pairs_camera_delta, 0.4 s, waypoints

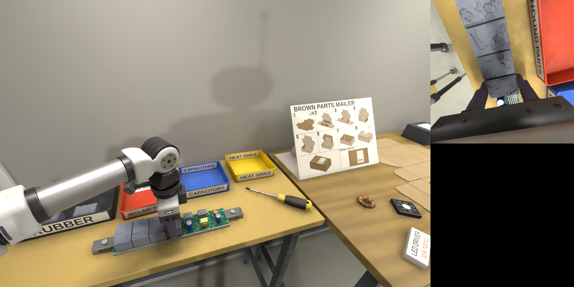R -117 216 517, 0 86 51, -27 -49 83, 57. Base. Camera 1339, 0 -86 -51

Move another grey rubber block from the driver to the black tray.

position x=-13 y=-43 z=-22 rotation rx=+0.1 ry=+0.0 rz=+0.0 grip=-10
